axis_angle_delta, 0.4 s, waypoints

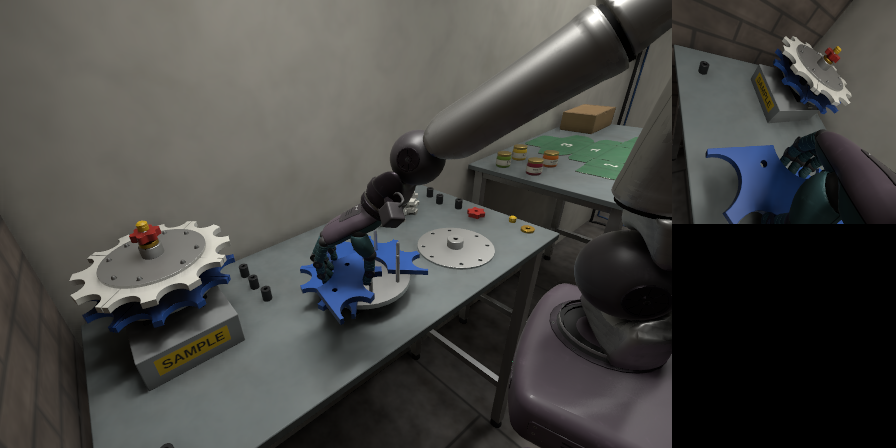R 423 139 1000, 0 0 -100, 90 43 0, 53, tips 15 12 125, 21 81 125, 4 79 125, -12 81 121, -28 76 109. Base. Camera 112 516 1374, 57 -67 -48, -79 -61 -8

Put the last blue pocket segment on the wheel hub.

position: -1.3 -8.3 0.6; rotation: 0.00 0.00 -1.00 29.3; gripper: 3.8; thumb: 0.1 2.6 -0.4; index: 0.0 -1.7 -0.2; middle: 0.0 -0.7 -0.1; ring: 0.0 -0.4 0.0; little: 0.0 0.0 0.0
base: 0.0 0.0 0.0
